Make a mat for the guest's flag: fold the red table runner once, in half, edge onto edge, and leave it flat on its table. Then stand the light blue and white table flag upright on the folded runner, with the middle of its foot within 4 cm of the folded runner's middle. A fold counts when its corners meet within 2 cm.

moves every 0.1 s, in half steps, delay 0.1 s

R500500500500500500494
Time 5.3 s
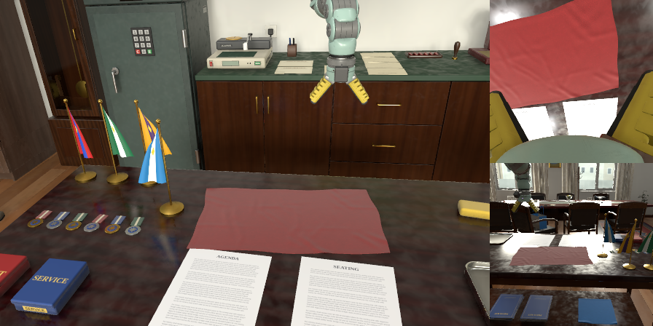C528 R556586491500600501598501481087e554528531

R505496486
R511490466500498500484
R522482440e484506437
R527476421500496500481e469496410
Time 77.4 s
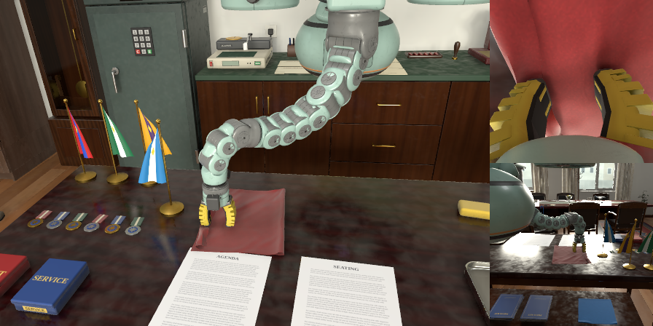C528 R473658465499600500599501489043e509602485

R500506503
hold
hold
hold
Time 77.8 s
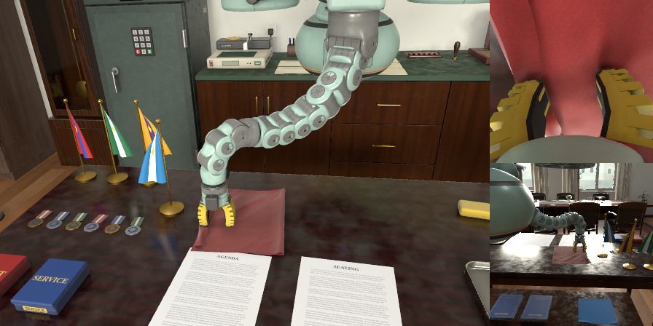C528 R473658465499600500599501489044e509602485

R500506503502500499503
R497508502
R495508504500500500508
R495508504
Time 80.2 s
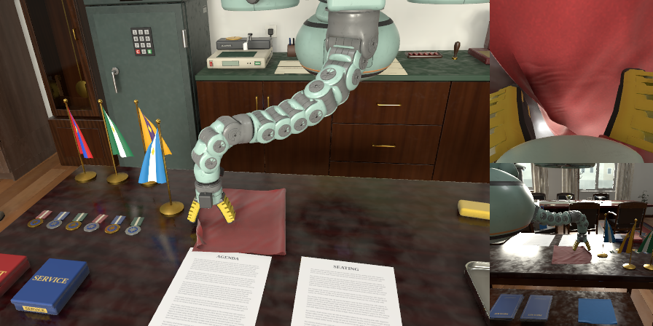C528 R469653465500600500599500489074e505595482

R496462485500500500500
R499478493
hold
hold
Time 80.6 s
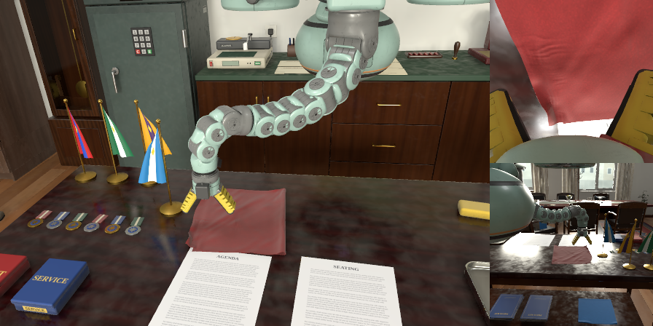C528 R468647462500600500599500489083e505592480

hold
R499500498
hold
hold
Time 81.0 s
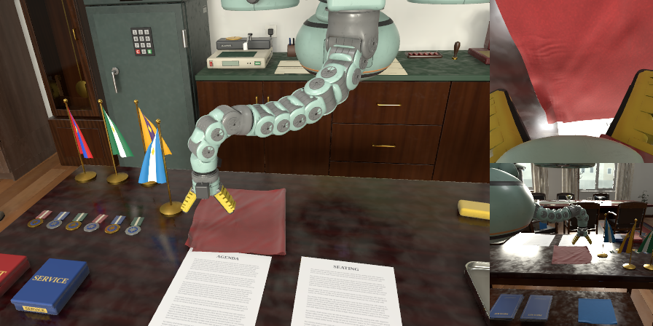C528 R468647462500600500599500489083e504592480

hold
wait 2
R492498493496498508460
R483498488489498516460
R472498484483498523460
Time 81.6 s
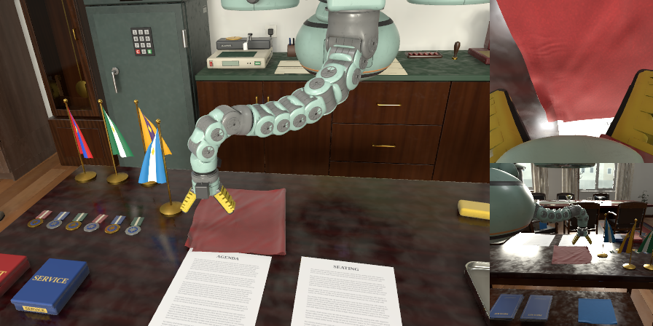C528 R467646461498600499599502489083e505592480

R466500479481496527500
R463504475480494530460
R464508473480496530460
R466516479484496525460
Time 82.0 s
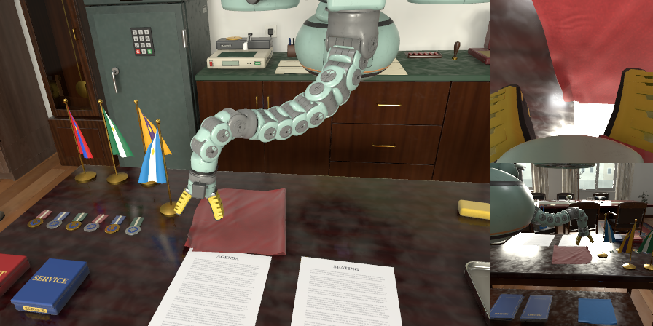C528 R461646457480597487598519491069e507597484

R470520480486496521460
R470518480486498518460
R477516483489498516460
R485510491495498509465
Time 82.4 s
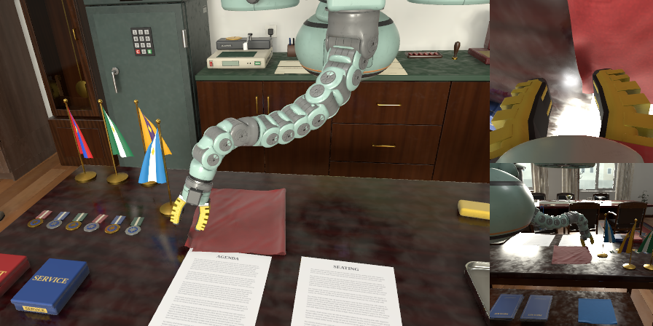C528 R454650453466591477594532490035e508602485

R495504496
hold
R500500500498500501500
hold
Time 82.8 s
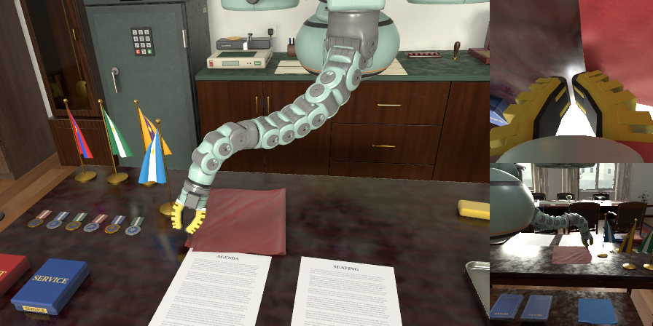C528 R452651452463589475593536491001e508602485

hold
R499506498
R498514501
R500518500
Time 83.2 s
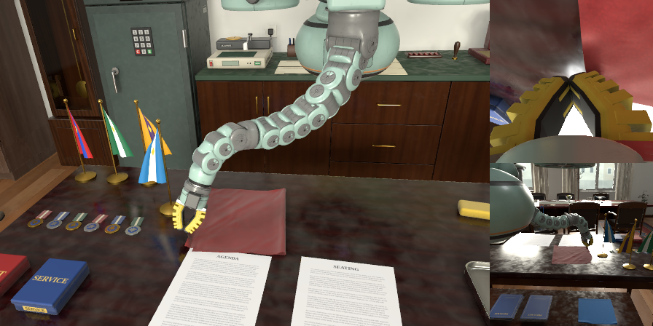C528 R452652452463589474593536490000e508603485

R501518502500502500500
R501512502
hold
hold
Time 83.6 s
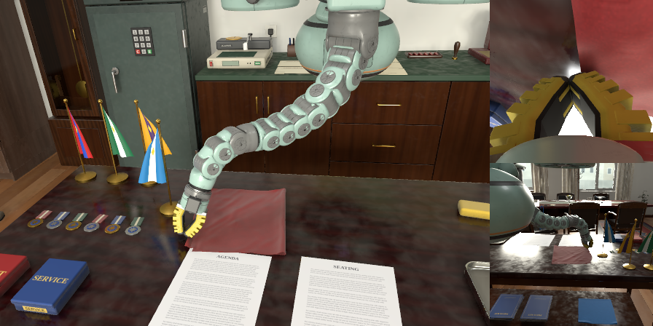C528 R452655452462589475593536490000e508604484

hold
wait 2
R500502500
R500504500
R500506500
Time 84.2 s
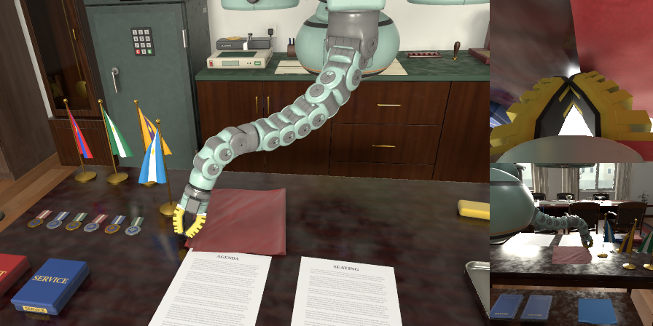C528 R452655452462589475593536489000e508604485

hold
R499504498
hold
R502504499
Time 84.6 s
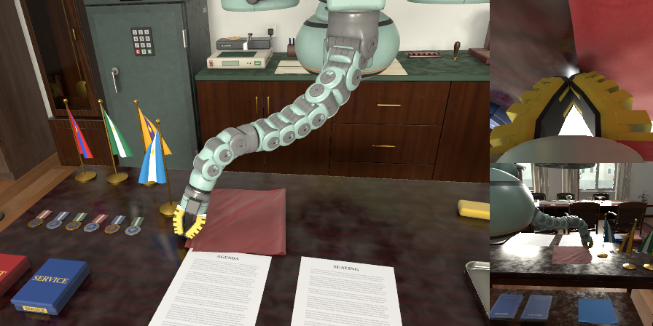C528 R452656452462589474593536489000e508604484

hold
hold
R504504499
R506504495
R508506491
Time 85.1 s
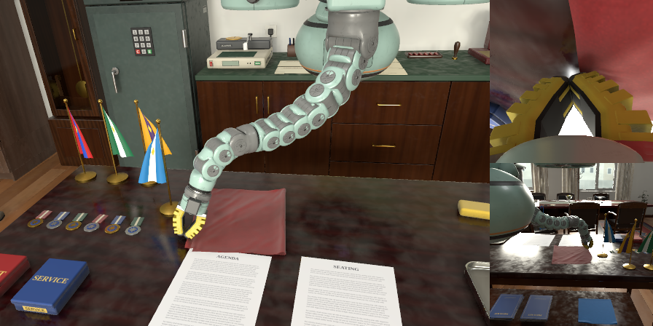C528 R452656452462589475593536489000e508604484

R510506490
R510504490
R510504490
R510506490
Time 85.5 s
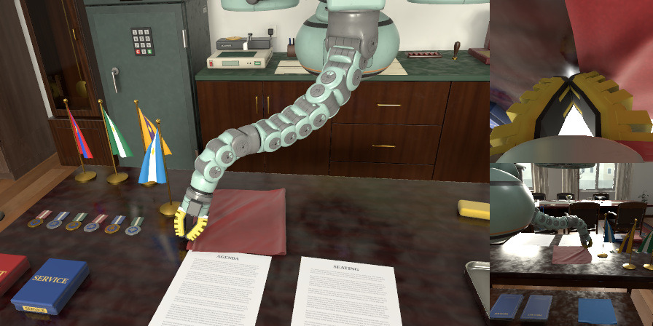C528 R454656450462589475593536490000e509604483

R510506490
R508506491
R510504490
R509504493
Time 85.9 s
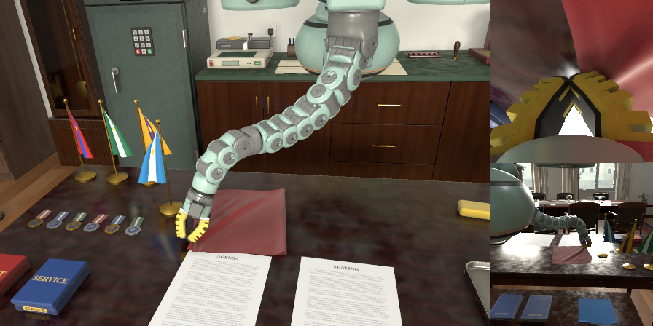C528 R455656448462589475593536489000e510604482

hold
hold
hold
R503488500500500500510
R503476500502500499514
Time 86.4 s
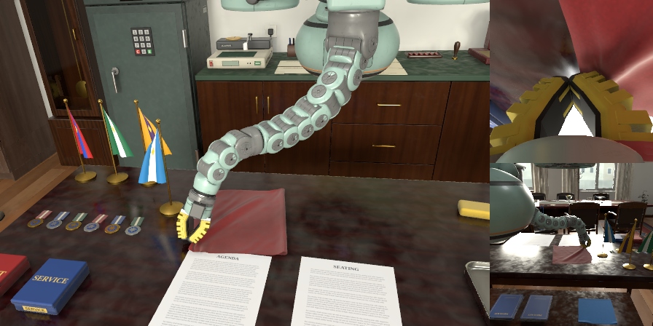C528 R455656447462589475593536490000e511604482

R506468505504500495500
R513468513507502487525
R521472524513502480500
R527478532516504475531
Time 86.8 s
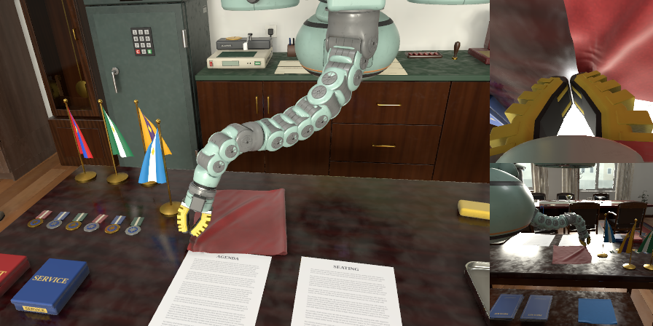C528 R458650449467592478594531490011e510601482

R530480535518504471500
R530480535520504470523
R531482534520502470500
R532484531519502473511
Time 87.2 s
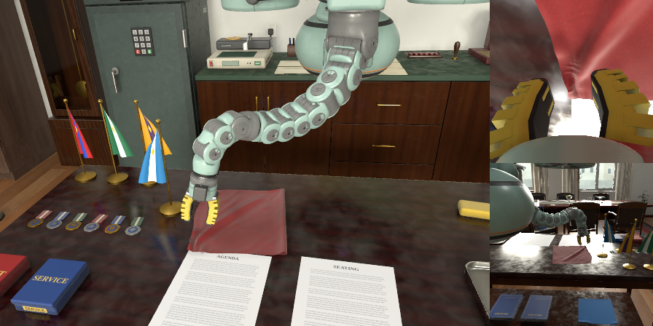C528 R463646455482598488598517490041e507597482

R526486528517502477500
R519488521514502482500
R510494513507502489500
hold
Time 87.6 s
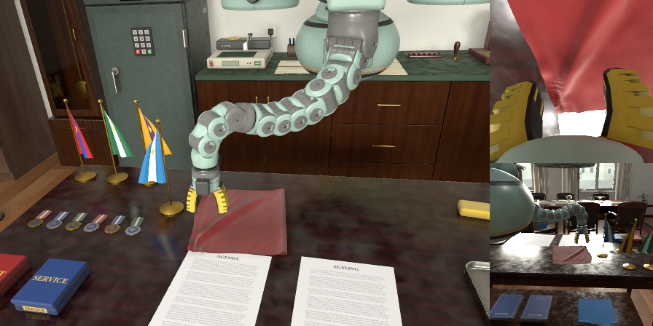C528 R468643460498600499599502490054e505591480

R501500502
hold
hold
R501504507502490499518
R501508514500480500500
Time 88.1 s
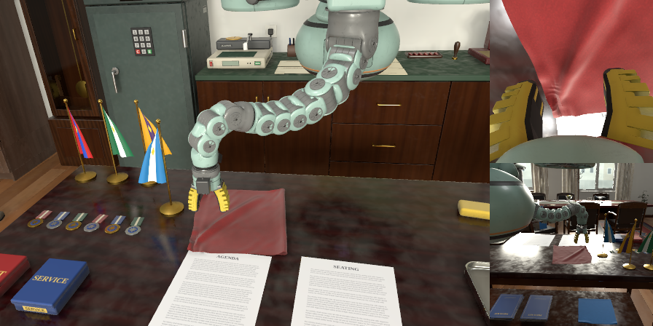C528 R469643461500600500599500490054e505591480

R503514523500472500500
R502518529500466500500
R503520530502462499500
R503516530500460500500
